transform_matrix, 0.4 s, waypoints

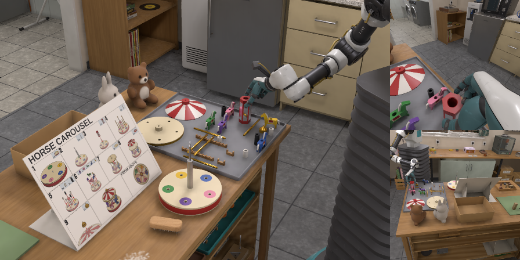R 266 -523 902, 45 -28 -85, -51 -86 1, 35, tips 15 13 125, 15 81 125, 6 44 74, -10 40 66, -22 39 59. Base. Camera 1274 882 1860, -41 -74 -54, -87 49 0
matrix: 0.727 -0.515 0.454 0.266 -0.432 -0.857 -0.280 -0.523 0.533 0.007 -0.846 0.902; gripper: 0.035; thumb: 0.015 0.013 0.125; index: 0.015 0.081 0.125; middle: 0.006 0.044 0.074; ring: -0.010 0.040 0.066; little: -0.022 0.039 0.059
base: 0.000 0.000 0.000

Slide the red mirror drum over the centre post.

matrix: 0.727 -0.515 0.454 0.266 -0.432 -0.857 -0.280 -0.523 0.534 0.007 -0.846 0.902; gripper: 0.024; thumb: 0.015 0.021 0.125; index: 0.015 0.074 0.125
